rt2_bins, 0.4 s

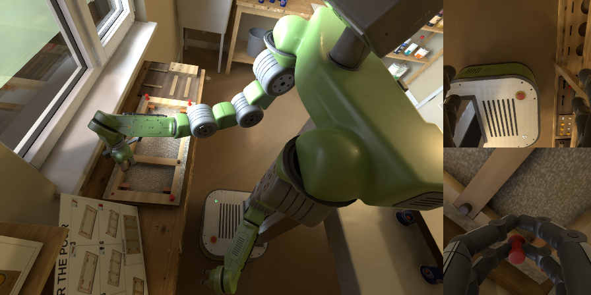R 579 -24 874, -1 -1 -100, -71 70 0, 0, tips 19 -6 146, 18 7 146, -18 12 147, -18 -13 147. L 148 349 572, 0 0 -100, 99 -11 0, 126, tips 18 74 147, 18 -74 147, -18 -74 147, -18 74 147. Base. Camera 279 366 1636, -9 -57 -82, -99 -5 14

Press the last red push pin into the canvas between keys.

0 143 192 120 128 128 128 254 128 128 128 128 128 128 128 128 128 128 128 128 128 128 128 128 128 128 0 128 128 128 128 128 128 128 128 128 128 128 128 128 128 128
